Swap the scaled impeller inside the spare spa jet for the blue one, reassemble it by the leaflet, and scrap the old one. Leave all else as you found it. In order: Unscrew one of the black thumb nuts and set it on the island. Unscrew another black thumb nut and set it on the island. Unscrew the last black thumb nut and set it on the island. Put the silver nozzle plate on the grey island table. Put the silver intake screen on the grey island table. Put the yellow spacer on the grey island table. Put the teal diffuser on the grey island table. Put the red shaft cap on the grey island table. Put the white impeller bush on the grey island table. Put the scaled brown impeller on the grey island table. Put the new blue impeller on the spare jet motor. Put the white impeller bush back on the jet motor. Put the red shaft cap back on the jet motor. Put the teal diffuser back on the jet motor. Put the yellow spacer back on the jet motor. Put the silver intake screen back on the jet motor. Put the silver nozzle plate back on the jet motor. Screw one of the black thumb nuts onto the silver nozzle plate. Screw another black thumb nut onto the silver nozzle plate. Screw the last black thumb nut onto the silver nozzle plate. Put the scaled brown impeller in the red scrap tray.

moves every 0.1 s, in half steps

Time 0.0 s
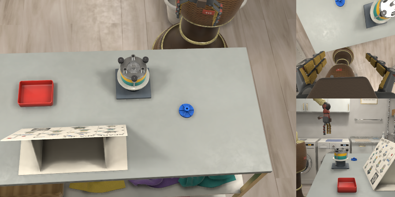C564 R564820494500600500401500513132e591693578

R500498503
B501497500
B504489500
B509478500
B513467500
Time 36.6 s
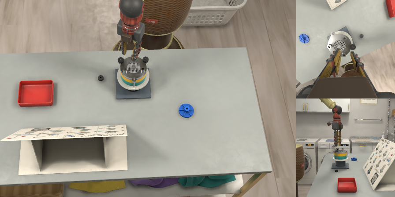C564 R501833461499600500407499536036e520702545

R571506507500514497500
R554508508500512497500
R536512505500512497500
R519512503501512498500
R506506502501508498500
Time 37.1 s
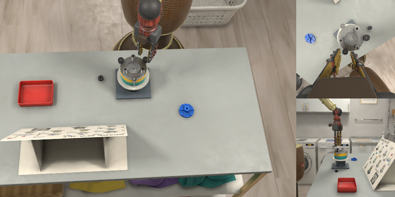C564 R515836462499600500412499548036e524702544

R500500503498504499500
hold
hold
hold
hold
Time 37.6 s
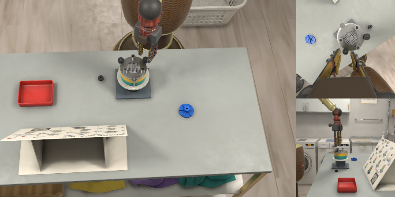C564 R515837462500600500413500549036e524702545

R496498502
hold
hold
hold
R499516502
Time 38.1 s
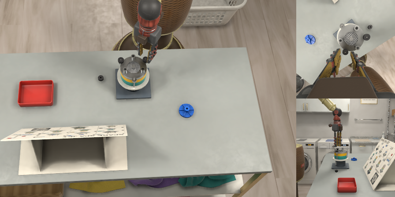C564 R515837462500600500413500549036e524702544

R499532502
R499532502
R499520502
R499508504
hold
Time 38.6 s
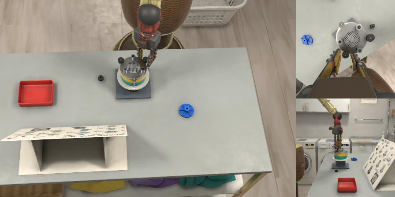C564 R515844462500600500413500549036e524704541

hold
hold
R499498502500500500477
R499498502500498500500
R499496502
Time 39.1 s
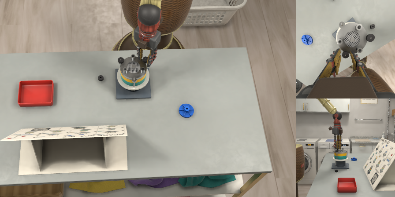C564 R515844462500600500412500548036e524704541

R499496502500492500500
R497496503500454500500
R497498503500412500500
R497496503500394500500
R497496503500390500500
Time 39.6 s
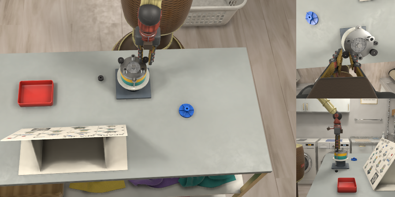C564 R515844462500600500401500486023e524704541

R496496505500390500500
R496496505500390500500
R496496505500390500500
R496496502500390500500
R496496502500392500500
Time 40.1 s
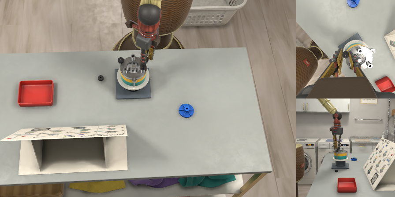C564 R515844462500600500462500408022e524704541

R496496502500392500500
R496496502500390500500
R496496502500390500500
R496496502499390502500
R496496502499390502500
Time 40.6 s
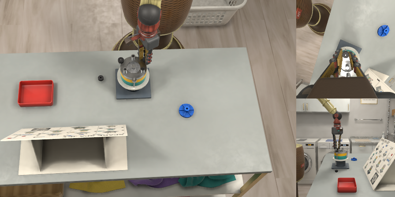C564 R515844462500600500560500420022e524704541

R496496502500390500500
R496496502500398500500
R496496502500436500500
hold
hold
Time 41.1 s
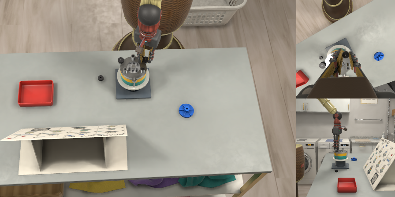C564 R515844462500600501594500467022e524704540

hold
R496496502499502502510
hold
hold
R496496502500510500500
R496496502500552500500
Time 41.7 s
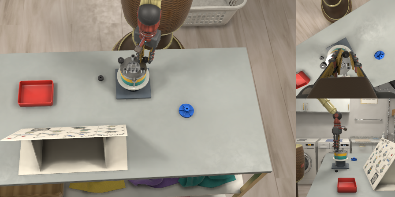C564 R515844462500600500592500460030e524704541

R499498502500596500500
R500498503499616502500
R500496503499618502500
R499496502500618500500
R499496502500620500500
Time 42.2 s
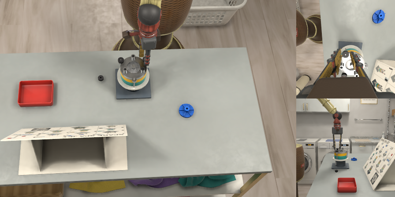C564 R515844462500600500508500400033e524704541

R497498503500620500500
R497498503500618500500
R497496503500618500500
R499496502500618500500
R499496502500620500500
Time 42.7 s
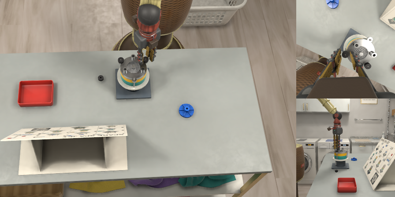C564 R515844462500600500414500450033e524704541

R499498502500620500500
R497498503500618500500
R499496504500618500500
R499496504500618500500
R499496502500618500500
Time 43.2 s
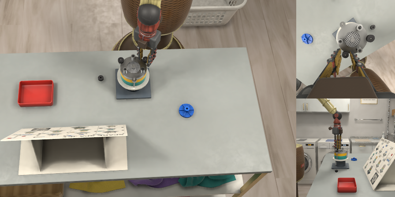C564 R515844462500600500417500556033e524704541

R499498502500620500500
R499498502500620500500
R499498504500618500500
R497496503499618502500
R499496502499618502500
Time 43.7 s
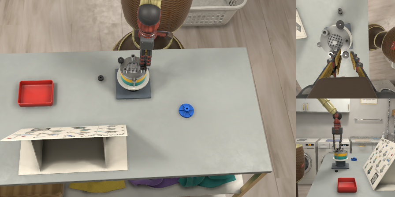C564 R515844462499600500515500599033e524704541

R500496503500618500500
R499496502500618500500
R499496502500620500500
R497498503500620500500
R497498503500610500500
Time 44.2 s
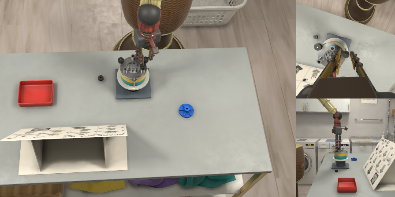C564 R515844462500600501595500530033e524704540

R497498503499568502500
R500496503499524502500
R500496503
hold
R499498502498500499483
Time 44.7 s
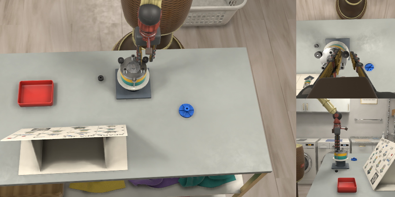C564 R515844462499600500599501511033e524704541

hold
R497496503500498500500
hold
R499496502500490500500
R496496502500450500500
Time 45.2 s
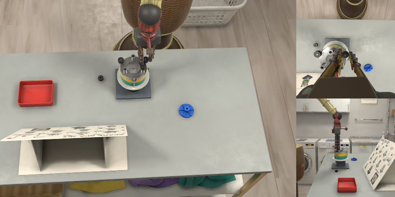C564 R515844462500600500598500519023e524704541

R496496502500406500500
R496496502500384500500
R496496502500380500490
R496496502500380500500
R496496502500380500500
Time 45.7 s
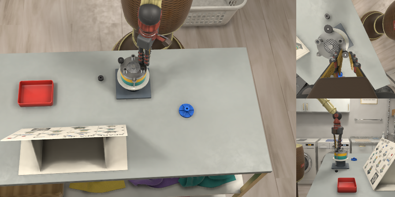C564 R515844462500600500531500595022e524704541

R496496502500380500500
R496496502500380500500
R497496500500380500500
R497496500500378500500
R497496500500378500500
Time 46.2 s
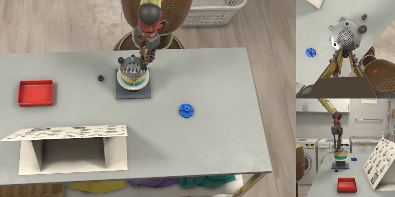C564 R515844462500600500427500569022e524704541

R497496500500380500500
R497496500500380500500
R497496500500380500500
R497496500500380500500
R499496502500380500500
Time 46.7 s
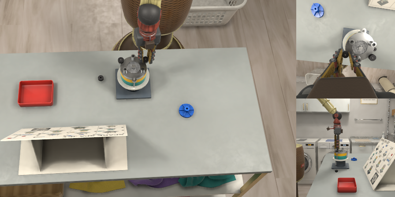C564 R515844462500600500407500464022e524704541

R499496502500380500500
R499496502500382500500
R497496503500382500500
R497496503500380500500
R497496503500380500500
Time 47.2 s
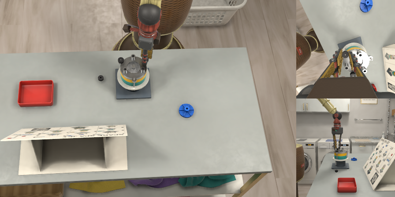C564 R515844462500600500492500400022e524704541

R497496503500382500500
R497496503500382500500
R497496503500380500500
R497496503500380500500
R497496503500390500500
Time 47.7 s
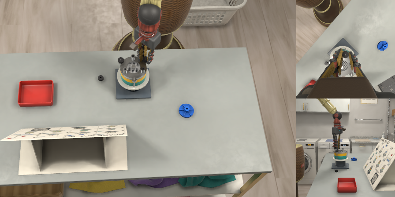C564 R515844462500600500586500449022e524704541

R496496502500432500500
R496496502500474500500
hold
hold
R497498503500500500500
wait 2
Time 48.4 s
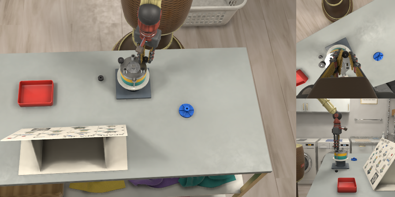C564 R515844462500600500595500468022e524704541

hold
R497496503500502500510
R495496503500504500500
hold
R495496503500512500500
R497496503500552500500
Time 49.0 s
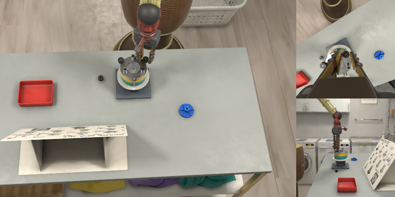C564 R514843462500600500592500460032e524704541

R500496503500596500500
R500496503500616500500
R499498502500618500500
R499498502500618500500
R499498502500618500500
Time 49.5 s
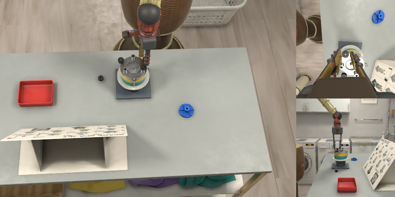C564 R515843462500600500508500400032e524704541

R497496503500620500500
R497496503500620500500
R499496502500618500500
R499498502500618500500
R499498504500618500500
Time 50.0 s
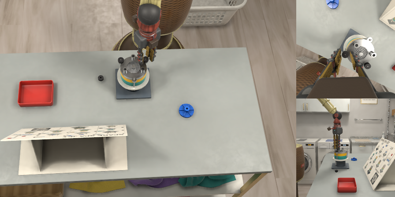C564 R515843462500600500414500450032e524704541

R499496504500618500500
R499496502500620500500
R499496502500620500500
R499498502500618500500
R497496503500618500500
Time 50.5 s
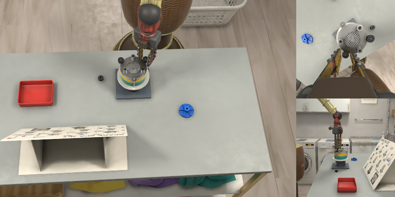C564 R515843462499600500417499556032e524704541

R497496503500618500500
R497496503498618499500
R500498503498620499500
R500498503500620500500
R499498502500618500500
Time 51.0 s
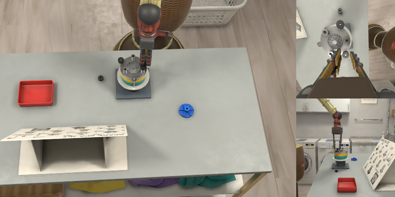C564 R515843462500600500514500599032e524704541

R499496502500618500500
R497496503500618500500
R497496503500618500500
R497498503500620500500
R499498502500612500500
